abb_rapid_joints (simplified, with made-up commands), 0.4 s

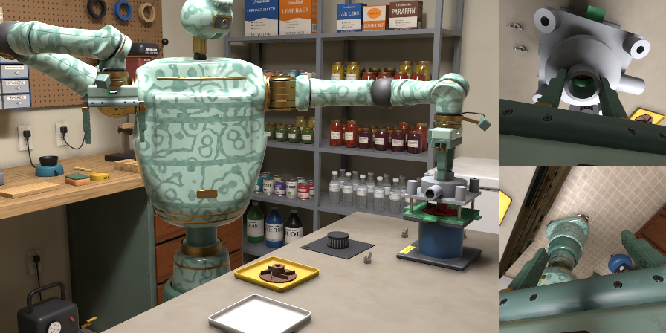R joints 145 54 -123 124 -93 100 -151, 362 -242 332, 0 0 -100, 0 -100 0, 110. L joints 95 79 -87 78 -128 115 4, 429 574 221, -1 0 -100, 68 -73 0, 47. Torso joints 375. Base. Camera 1687 -214 493, -96 21 -18, 22 98 0
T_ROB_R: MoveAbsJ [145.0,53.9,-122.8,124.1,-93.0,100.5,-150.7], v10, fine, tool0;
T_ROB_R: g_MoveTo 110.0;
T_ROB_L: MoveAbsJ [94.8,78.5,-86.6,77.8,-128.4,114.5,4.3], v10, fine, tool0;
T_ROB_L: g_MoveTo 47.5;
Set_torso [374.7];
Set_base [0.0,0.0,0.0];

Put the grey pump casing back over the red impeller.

T_ROB_R: MoveAbsJ [145.0,53.9,-122.9,124.2,-93.0,100.5,-150.7], v10, fine, tool0;
T_ROB_L: MoveAbsJ [93.4,78.7,-86.4,78.1,-127.3,112.5,5.4], v30, fine, tool0;
T_ROB_L: g_MoveTo 35.1;
Set_base [0.1,0.0,0.0];
